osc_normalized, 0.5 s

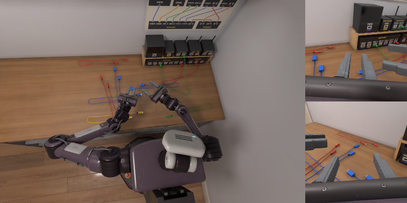R 512 1 168, 72 66 -22, 68 -73 4, 69. L 500 102 186, 91 -36 -21, -37 -93 0, 21. Base. Camera 83 142 1149, 31 -16 -94, -12 -99 12

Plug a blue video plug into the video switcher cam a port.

[0.262, -0.020, -0.245, -0.328, 0.223, 0.384, 0.52, 0.000, 0.000, 0.000, 0.000, 0.000, 0.000, 0.63, 0.000, 0.000, 0.000]
